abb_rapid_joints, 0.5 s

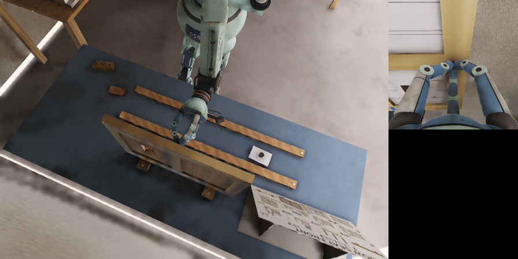R joints -21 48 114 21 -79 24, 642 158 312, 100 0 0, 0 -50 86, 2, tips 0 -8 146, 8 5 146, -8 4 146. Torso joints 301. Base. Camera 874 277 1026, -36 -12 -92, -39 92 3
MoveAbsJ [-20.6,47.9,113.6,20.9,-79.1,23.6], vmax, fine, tool0;
g_MoveTo 1.7;
Set_thumb [0.0,-8.4,146.1];
Set_index [7.9,4.7,146.3];
Set_middle [-7.9,4.4,146.4];
Set_torso [300.5];
Set_base [0.0,0.0,0.0];

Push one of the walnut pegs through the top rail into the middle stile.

MoveAbsJ [-20.1,48.5,111.5,20.4,-77.5,23.2], vmax, fine, tool0;
g_MoveTo 3.7;
Set_thumb [0.0,5.6,137.8];
Set_index [-10.0,-5.5,133.8];
Set_middle [10.3,-7.3,133.4];
Set_base [0.1,0.0,0.0];
